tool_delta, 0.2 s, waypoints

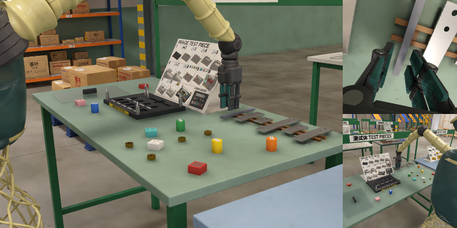R 213 407 1551, 0 100 0, 60 0 -80, 30. Base. Camera 466, -1 27 96, 100 3 0

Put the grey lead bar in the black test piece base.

R510501503 B500500500
